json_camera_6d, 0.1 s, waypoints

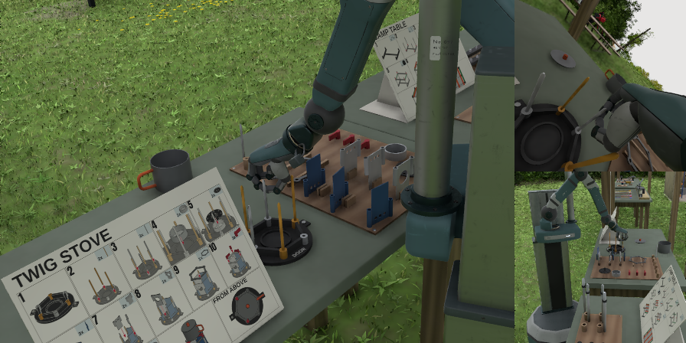R 20 45 1272, 0 85 52, -84 -28 46, 0, tips 18 40 106, 20 50 107, 7 46 62. Base. Camera 737, -10 -87 -49
{"arm": {"position": [0.020, 0.045, 1.272], "rotation": [-0.537, 0.440, -0.720, -0.844, -0.282, 0.456], "gripper": 0.000, "thumb": [0.018, 0.040, 0.106], "index": [0.020, 0.050, 0.107], "middle": [0.007, 0.046, 0.062]}, "base": [0.000, 0.000, 0.000]}

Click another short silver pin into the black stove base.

{"arm": {"position": [0.019, 0.044, 1.269], "rotation": [-0.528, 0.440, -0.726, -0.849, -0.282, 0.447], "gripper": 0.000, "thumb": [0.021, 0.060, 0.092], "index": [0.024, 0.033, 0.094], "middle": [0.007, 0.046, 0.062]}, "base": [0.000, 0.000, -0.001]}
